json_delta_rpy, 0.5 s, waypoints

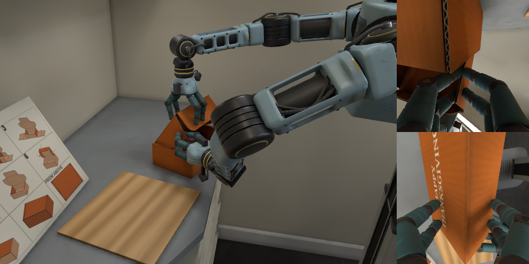R 565 -26 1036, -6 1 -100, -99 14 6, 75, tips 19 -42 131, 19 49 131, -19 48 131, -19 -43 131. L 553 43 984, 88 -48 -2, 48 88 -1, 0, tips 19 5 130, 19 -7 131, -19 -8 131, -19 4 130. Base. Camera 176 860 1463, 32 -83 -45, -93 -38 3

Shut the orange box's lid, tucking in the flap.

{"right": {"position": {"x": 0.7, "y": 0.5, "z": -2.2}, "rotation": {"roll": 0.0, "pitch": -0.4, "yaw": 0.0}, "grip": 0.42, "thumb": {"thumb_x": 0.0, "thumb_y": 8.5, "thumb_z": 0.0}, "index": {"index_x": 0.0, "index_y": -16.2, "index_z": 0.3}, "middle": {"middle_x": 0.0, "middle_y": -16.2, "middle_z": 0.4}, "ring": {"ring_x": 0.0, "ring_y": 11.3, "ring_z": 0.0}}, "left": {"position": {"x": -0.8, "y": -0.1, "z": 1.0}, "rotation": {"roll": -0.1, "pitch": -0.2, "yaw": -0.2}, "thumb": {"thumb_x": 0.0, "thumb_y": -11.0, "thumb_z": -5.0}, "index": {"index_x": 0.0, "index_y": 30.0, "index_z": -21.1}, "middle": {"middle_x": 0.0, "middle_y": 29.1, "middle_z": -20.0}, "ring": {"ring_x": -1.0, "ring_y": -19.8, "ring_z": -10.9}}}
